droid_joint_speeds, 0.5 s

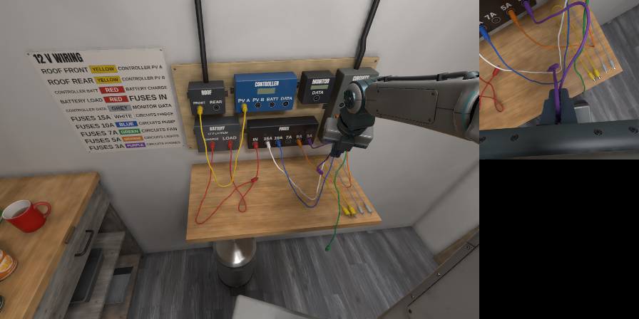R joints 54 16 66 108 -24 50 26, 547 16 1151, 30 -1 -95, -6 -100 0, 4. Torso joints 560. Base. Head 15 43. Camera 4 171 1577, 71 18 -68, 25 -97 0

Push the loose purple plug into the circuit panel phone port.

[0.00, 0.00, 0.00, 0.00, 0.00, 0.00, 0.00, 1.00, 0.000, 0.000, 0.000, 0.000, 0.00, 0.00]
